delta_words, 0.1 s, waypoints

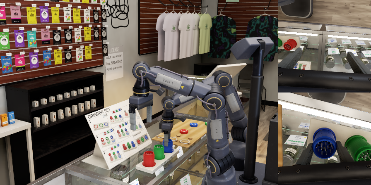R 155 674 1645, 0 100 0, -26 0 -97, 55. L 8 425 1239, 0 100 0, -55 0 -83, 110. Base. Camera 748, 0 23 97, 100 0 0

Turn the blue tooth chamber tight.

R right 1 down 4 tipnear 1 cw 18 close 10 L right 0 tipaway 0 B500500500
